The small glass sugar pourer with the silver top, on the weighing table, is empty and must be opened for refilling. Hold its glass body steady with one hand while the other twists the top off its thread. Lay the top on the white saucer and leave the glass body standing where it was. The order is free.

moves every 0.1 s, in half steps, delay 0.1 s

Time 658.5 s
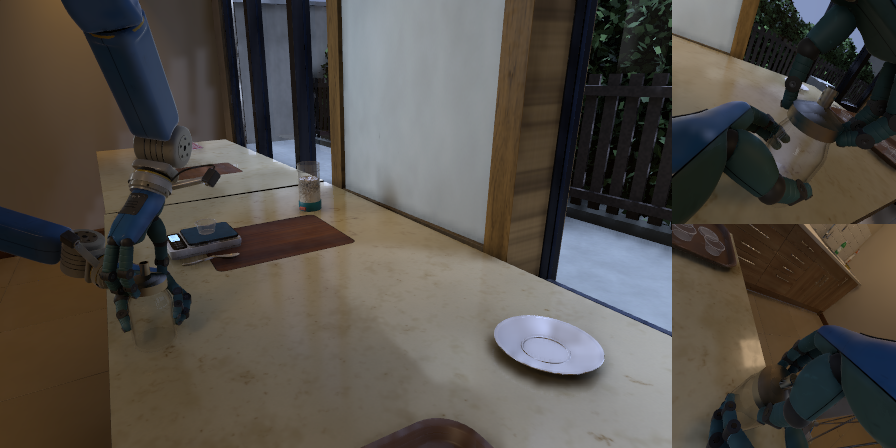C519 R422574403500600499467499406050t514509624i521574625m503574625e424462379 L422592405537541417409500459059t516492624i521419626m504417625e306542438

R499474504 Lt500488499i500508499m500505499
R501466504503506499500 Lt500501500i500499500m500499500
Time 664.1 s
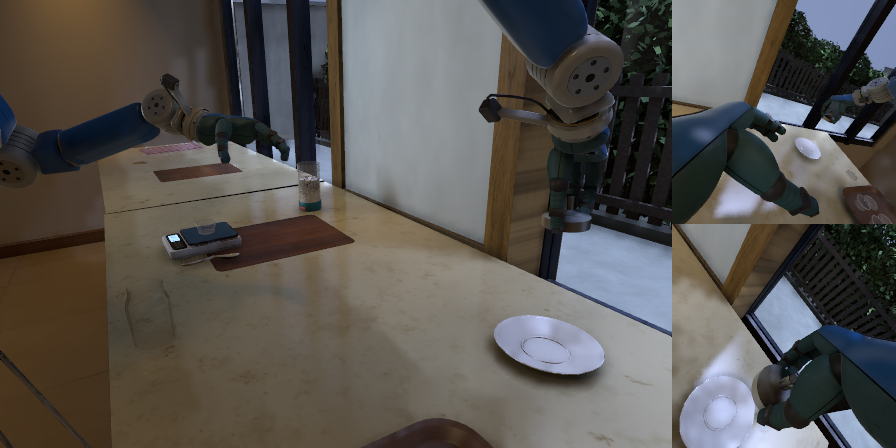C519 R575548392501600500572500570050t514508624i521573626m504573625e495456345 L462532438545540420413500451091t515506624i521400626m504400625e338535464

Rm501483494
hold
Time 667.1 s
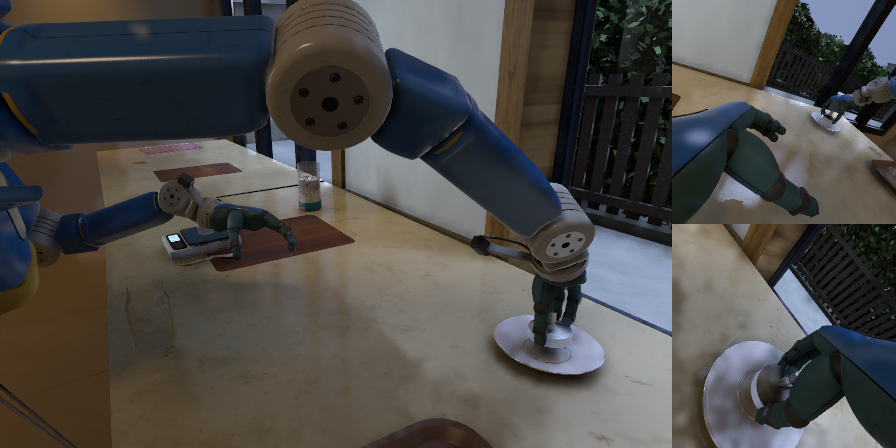C519 R576592392500600500572500570050t515508624i521573626m505573625e496500345 L463576437545541420413500451091t515506624i521400626m504400625e339578464

hold
hold
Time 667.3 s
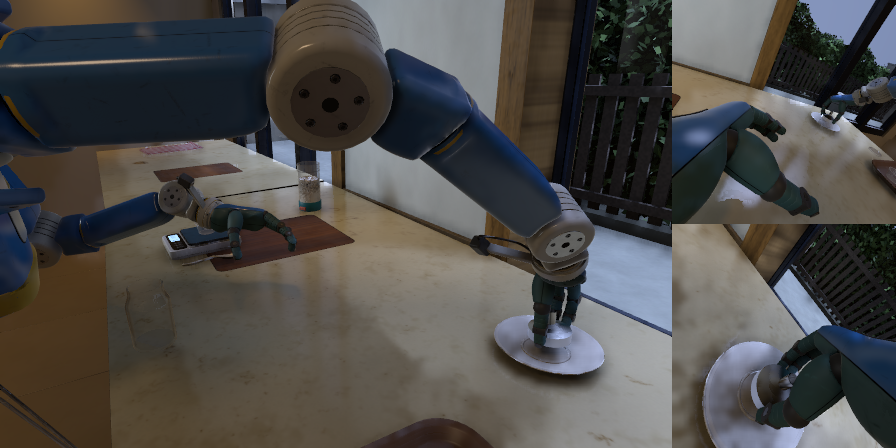C519 R576592392500600500572500570050t515508624i521573626m505573625e496500345 L463576438545541420413500451091t515506624i521400626m504400625e339578464

hold
hold
R497498501
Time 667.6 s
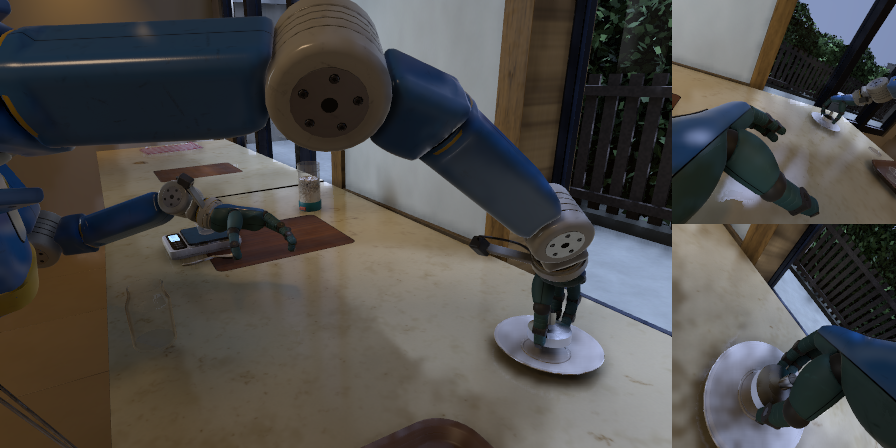C519 R575592392500600500572500570050t515508624i521573626m505573625e496500345 L463576438545541420413500451091t515506624i521400626m504400625e339578464

R497502501
R497506501
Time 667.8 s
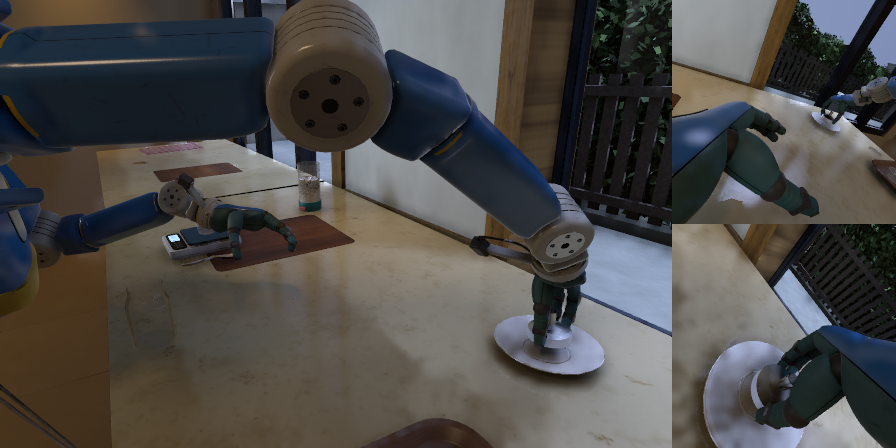C519 R576592392500600500572500570050t515508624i521573626m505573625e496500345 L463576438545541420413500451091t515506624i521400626m504400625e339578464

R497508501
R497508501e501520496
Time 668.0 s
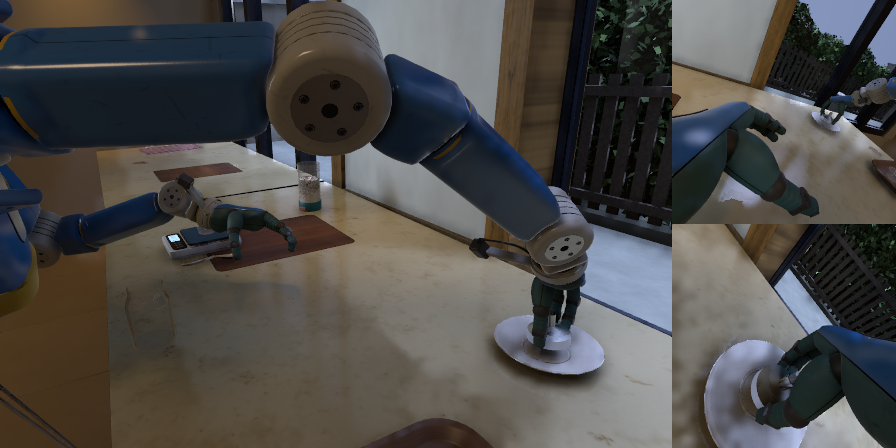C519 R576593392500600500571500570050t515508624i521573626m505573625e496501345 L463576438545541420413500451091t515506624i521400626m504400625e339578464

R496508501e500516500
R496508499e501516498
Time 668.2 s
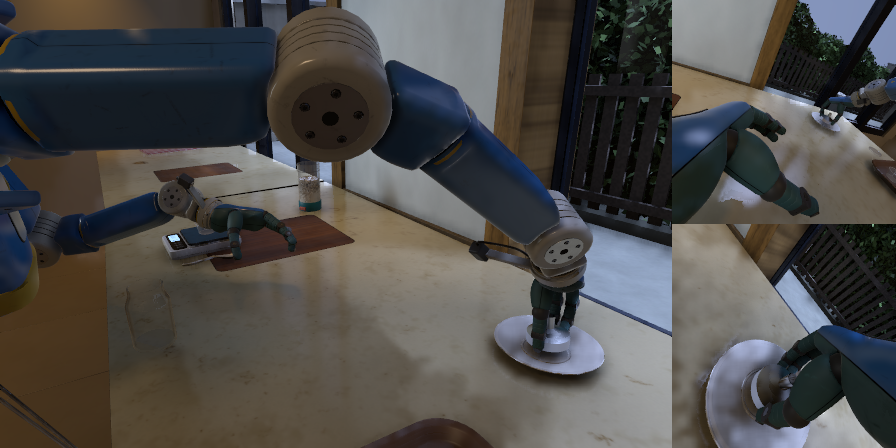C519 R575595392500600500571500570050t515508624i521573626m505573625e496503345 L463576438545541420413500451091t515506624i521400626m504400625e339578464

R496508501
R497506501
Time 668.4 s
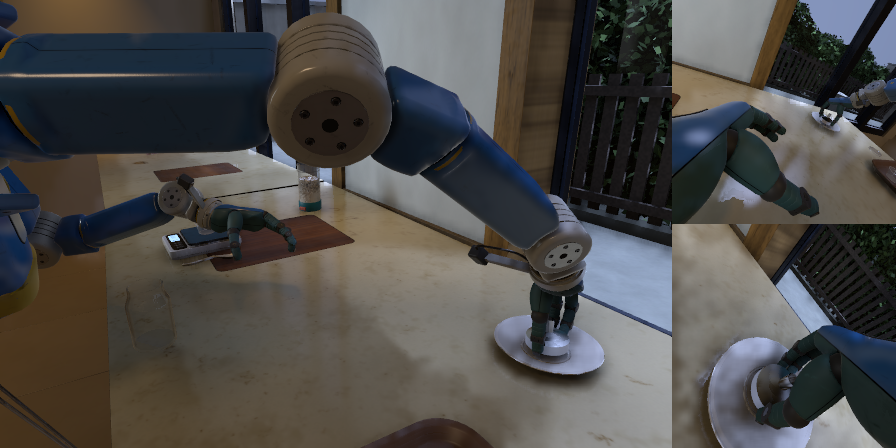C519 R575596392500600500571500570050t515508624i521573626m505573625e496504345 L463576438545541420413500451091t515506624i521400626m504400625e339578464

R496508501
R497506501
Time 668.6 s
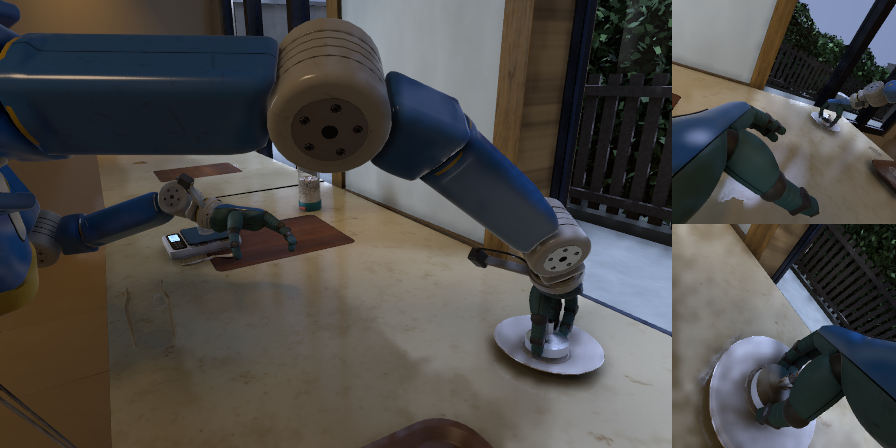C519 R575597392500600500572500570050t515508624i521573626m505573625e496505345 L463576438545541420413500451091t515506624i521400626m504400625e339578464

R497508501
R497508501
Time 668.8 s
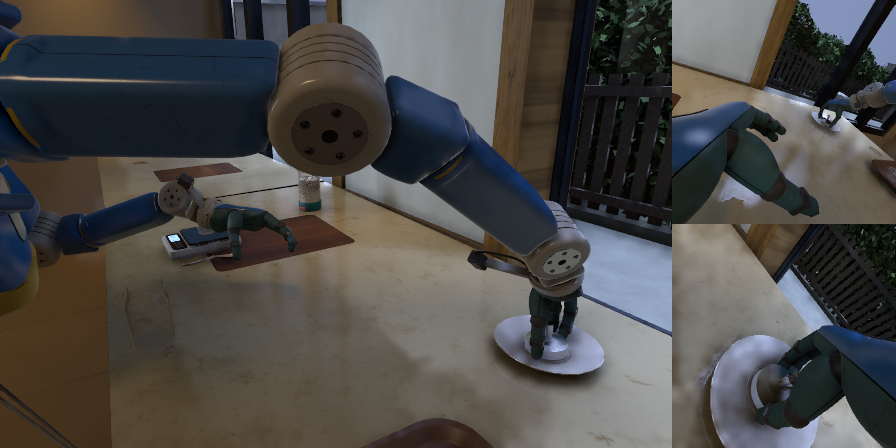C519 R575598392500600500572500570050t515508624i521573626m505573625e496506345 L463576438545541420413500451091t515506624i521400626m504400625e339578464

R496496499
hold
